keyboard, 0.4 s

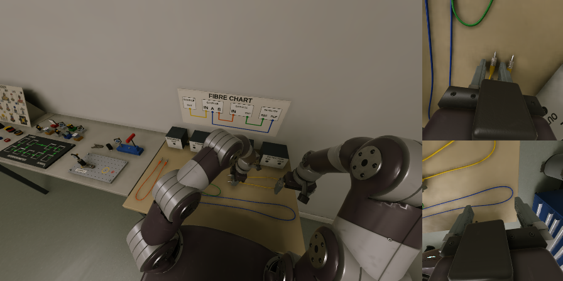R 336 592 269, 0 100 0, 97 0 -24, 94. L 124 703 390, -21 98 2, 6 -1 100, 30. Base. Camera 1605, 0 71 71, 100 0 0

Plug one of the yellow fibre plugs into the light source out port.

L> f7
